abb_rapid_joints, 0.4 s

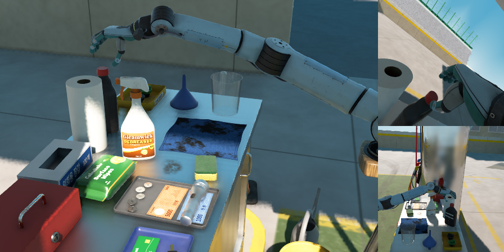R joints 18 69 92 40 74 -45 -150, 1139 -20 275, 49 2 -87, 87 3 49, 66, tips 15 6 124, 21 87 125, 4 87 125, -13 88 121, -28 90 109. Torso joints 723. Camera 475 1255 721, 25 -86 -45, -96 -28 0
MoveAbsJ [18.4,69.4,91.6,39.6,74.3,-45.3,-150.4], vmax, fine, tool0;
g_MoveTo 66.1;
Set_thumb [15.1,6.3,124.0];
Set_index [21.2,87.4,125.4];
Set_middle [3.9,87.3,125.2];
Set_ring [-12.8,87.9,121.5];
Set_little [-27.8,89.7,109.0];
Set_torso [723.0];

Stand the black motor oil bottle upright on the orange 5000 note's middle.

MoveAbsJ [17.7,70.4,91.6,37.1,74.8,-44.0,-152.4], vmax, fine, tool0;
Set_thumb [14.9,6.3,123.9];
Set_index [21.2,86.7,125.1];
Set_middle [3.9,87.2,125.2];
Set_ring [-12.7,88.3,121.9];
Set_little [-27.8,89.6,109.0];
